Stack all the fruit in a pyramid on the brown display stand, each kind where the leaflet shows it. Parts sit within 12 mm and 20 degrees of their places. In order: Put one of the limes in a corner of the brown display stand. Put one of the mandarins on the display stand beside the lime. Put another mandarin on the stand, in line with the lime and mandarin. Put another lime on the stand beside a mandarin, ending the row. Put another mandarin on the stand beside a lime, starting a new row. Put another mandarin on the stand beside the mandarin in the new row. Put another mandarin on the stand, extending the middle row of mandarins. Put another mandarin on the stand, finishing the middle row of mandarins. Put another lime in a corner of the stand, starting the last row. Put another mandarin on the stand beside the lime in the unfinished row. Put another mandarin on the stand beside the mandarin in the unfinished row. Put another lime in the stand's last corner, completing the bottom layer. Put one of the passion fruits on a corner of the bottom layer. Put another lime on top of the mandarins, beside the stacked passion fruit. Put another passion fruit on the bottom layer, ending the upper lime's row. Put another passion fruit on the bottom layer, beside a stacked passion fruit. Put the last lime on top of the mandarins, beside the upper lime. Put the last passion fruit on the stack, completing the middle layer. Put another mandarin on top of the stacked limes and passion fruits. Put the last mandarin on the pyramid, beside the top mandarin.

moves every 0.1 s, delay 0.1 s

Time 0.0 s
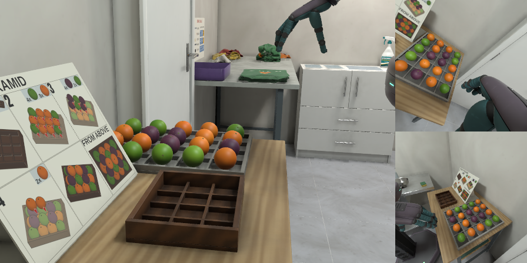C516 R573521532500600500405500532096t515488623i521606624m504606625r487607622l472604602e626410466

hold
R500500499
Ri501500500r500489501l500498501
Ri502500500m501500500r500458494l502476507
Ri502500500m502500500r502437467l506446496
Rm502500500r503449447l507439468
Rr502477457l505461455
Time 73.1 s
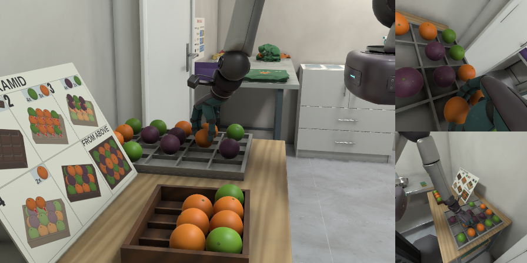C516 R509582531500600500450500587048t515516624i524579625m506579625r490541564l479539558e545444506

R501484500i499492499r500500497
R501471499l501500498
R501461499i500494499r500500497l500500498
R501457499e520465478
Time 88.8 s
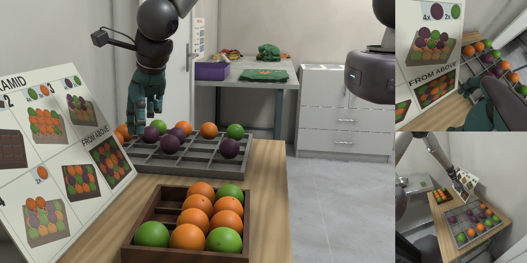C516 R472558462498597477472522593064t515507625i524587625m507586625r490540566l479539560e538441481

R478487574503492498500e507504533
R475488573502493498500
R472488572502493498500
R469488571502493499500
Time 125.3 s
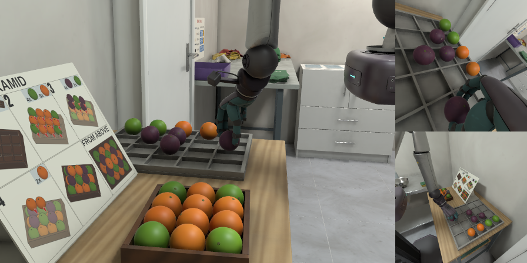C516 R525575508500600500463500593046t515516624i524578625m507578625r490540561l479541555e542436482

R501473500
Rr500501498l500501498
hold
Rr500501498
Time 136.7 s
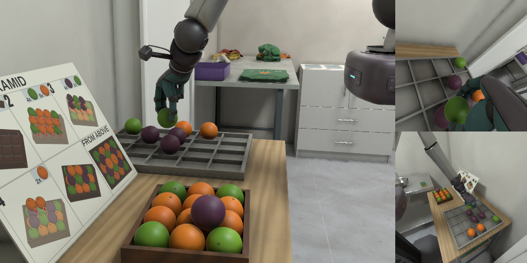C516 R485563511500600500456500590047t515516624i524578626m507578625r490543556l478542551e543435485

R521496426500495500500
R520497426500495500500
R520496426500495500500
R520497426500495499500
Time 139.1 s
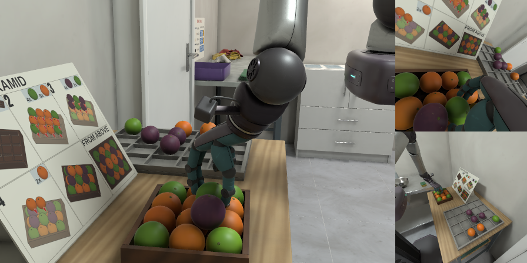C516 R510572410500600500439500579053t515512624i524581626m507581625r490543556l478542551e542445433

Rr500497503l500500503
Rr500498506l500499504
R501497501r500499504l501497506
R501486502r500500506l501498503
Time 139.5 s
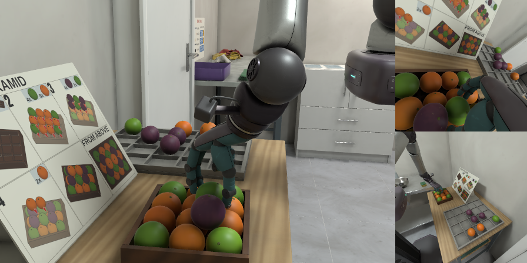C516 R510572410500600500439500579058t515510624i524584626m507583625r490540560l478541554e542445433

R500473505t500497500i500503500m500504500l500500502
R497467521500501500500r500500504l500500502
R492469540e512470529
R488479558500502500500
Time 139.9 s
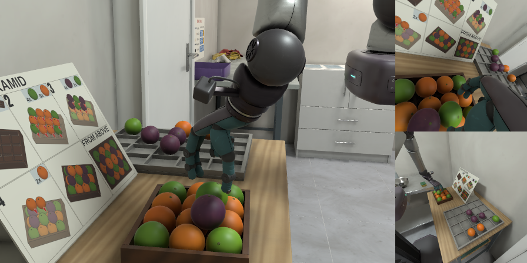C516 R509565413500600500439500579064t515507624i524586626m507587625r490540565l478540558e544441437

R485489568500502500500l501500501
R485497572500503500500
R485502573
R485504573500503500500l500499501
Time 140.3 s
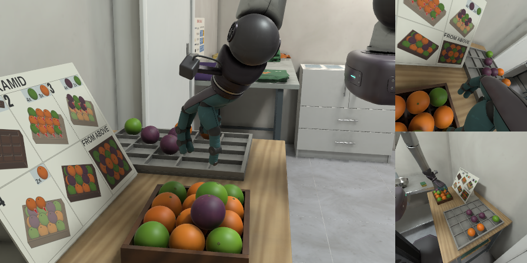C516 R504562434500600500441500581065t515507624i524587626m507587625r490540566l479540559e546433448

R485504573500503500500
R484504573500503500500
R485504573500503500500
R484504573500503500500
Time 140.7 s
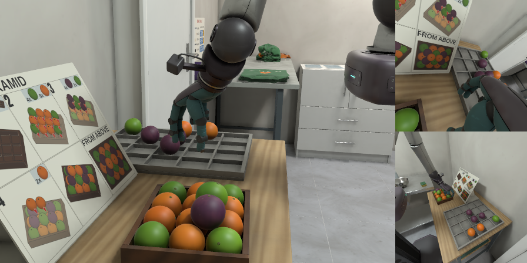C516 R499563456500600500443500582065t515507624i524587626m507587625r490540566l478539560e545431458

R485504573500504500500
R485505573
R484505573500503501500e495506527
R484505573500503501500
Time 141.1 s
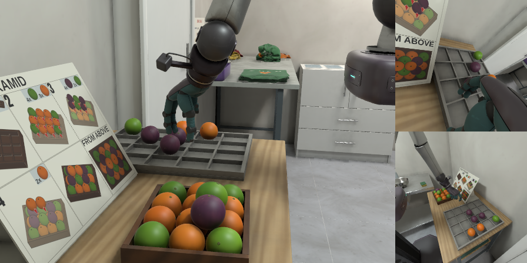C516 R494565479501600500446501584065t515507624i524587626m507587625r490540566l478539560e544432468

R484504573501503501500
R485506571501503500500
R486508567
R489511555500502500500
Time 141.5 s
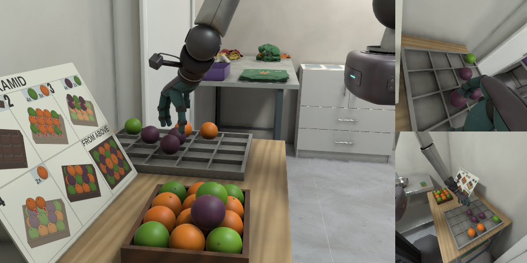C516 R488567502500600500449500586065t515507624i524587626m507587625r490540566l478539560e542435477

R492512540
R496510523
hold
hold
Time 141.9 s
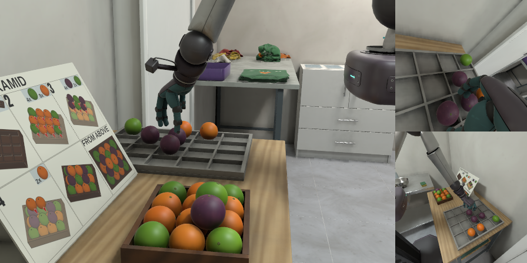C516 R485571515501600500450501587065t515507624i524587626m507587625r490540566l478539560e540439484

hold
hold
R501510500
R501520500
R501527500
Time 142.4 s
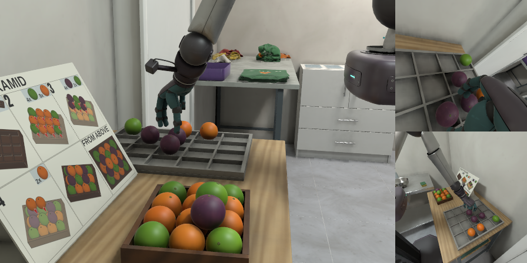C516 R485571515500600500450500587065t515507624i524587626m507587625r490540566l478539560e539440485

R501527500t500505500i500496500m500495500
R501521500
R501516500i500496500
Rt500504500i500499500l501500499
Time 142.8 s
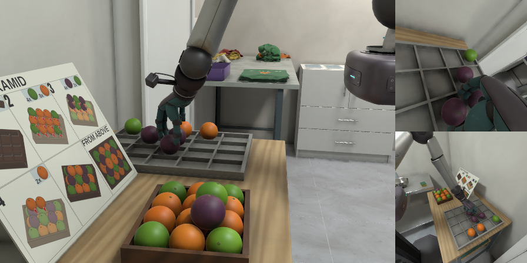C516 R485580515501600500450500587058t515510624i524584626m507584625r490540566l478539560e535447485

Rt499500500l501500500
Rt500499500i500499500
Rt500505500i500494500m500494500
Rt500512500i500488500m500488500
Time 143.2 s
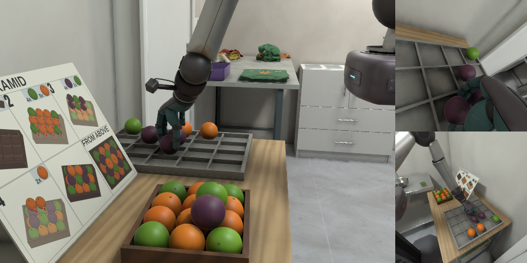C516 R485582515500600500450500587055t515512624i524583626m507582625r490540566l479539560e534448485

Rt500508500i500492500m500492500
Rt500504499i499500499m500500499l500500499
Rt501510499i499500499m499500499r500500497l500500498
Rt501512498i499498499m499498498l501500497
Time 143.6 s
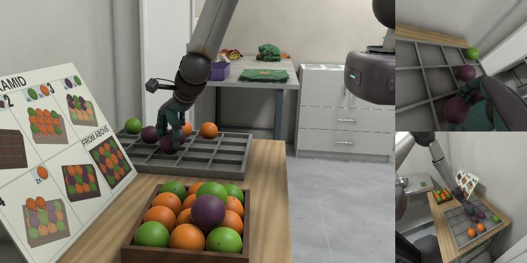C516 R485582515500600500450500587048t515513625i524577626m507578626r490540566l479539559e534448485

R501498500t501510499m500496499r500500497
R501492500t501511499i500492500m500493499r500500497l501501497
R501484501t500510499i500492499
R501471501t500511499m500493499r500500497l500500498
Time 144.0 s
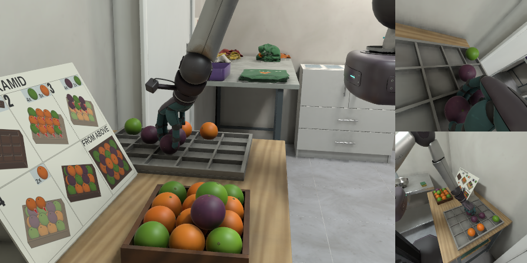C516 R485582515500600500450500587047t515516624i524579625m506579625r490540562l479539556e534448485

R501461501i499494499r500501497l500500498
R501458500
R501461500m500495499r500501497l500501498
R502473500
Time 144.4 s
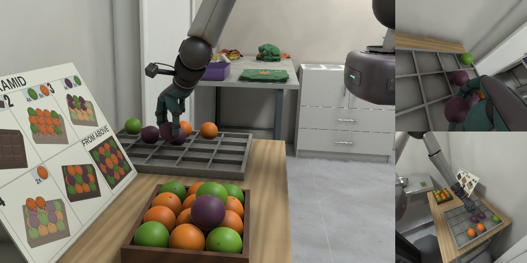C516 R485571515500600500450500587046t515516624i524577625m506578625r490541559l479540553e539440484

hold
Rr500501499l500501499
hold
hold
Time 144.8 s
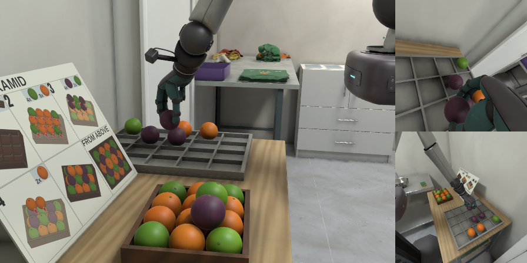C516 R485565515500600500450500587046t515516624i524577625m506578625r490541557l478541552e543435484

R504499488r500501499l500501499
R508498474
R513497456500499500500
R517495444500498500500
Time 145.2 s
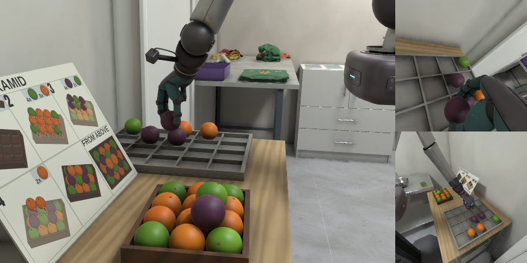C516 R487565511500600500450500587046t515516624i524577625m506578625r490543556l478542551e543435483

R520495436500497500500
R522495432500497500500
R522495431500497500500
R522496431500497500500
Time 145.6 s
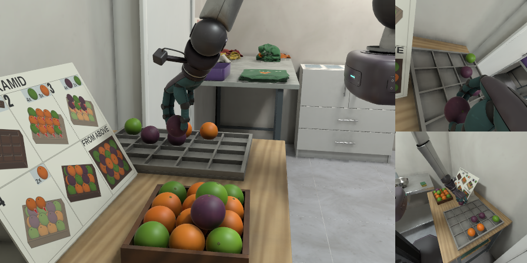C516 R491563494500600500448500585046t515516624i524577625m506578625r490543556l478542551e545432474

R522496432500496500500
R521495432500496500500
R522495432499496500500
R522495432499496500500
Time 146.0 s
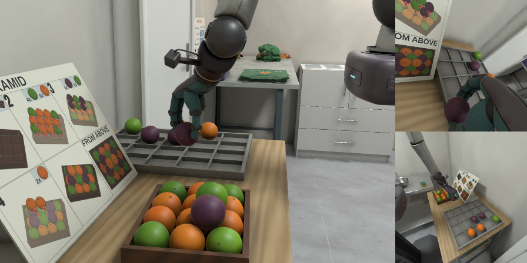C516 R498562469500600500444500583046t515516624i524577625m506578625r490543556l478542551e547429465

R522496432
R521496432500497500500
R521497432500497500500
R521500433500497499500
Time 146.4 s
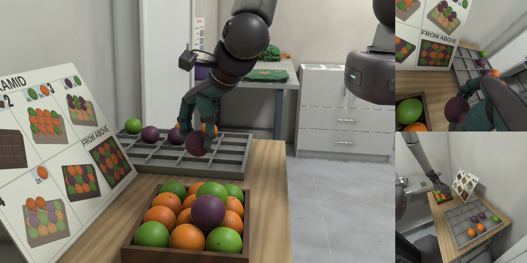C516 R505561447500600500442500581046t515516624i524577625m506578625r490543556l478542551e548429456

R520506439500497499500
R517513448e494517467
R512522464
R508527479499499500500
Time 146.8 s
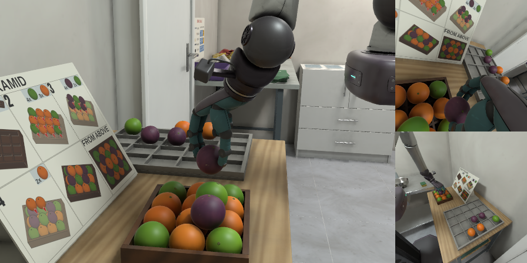C516 R510563428500600500439500580046t515516624i524577625m506578625r490543556l478542551e547433446

R504526492
R502520498t501509499i500496500m500496499
R501512500t500503500i500499500m500499500
R501506501t500499500i500501500m500501500
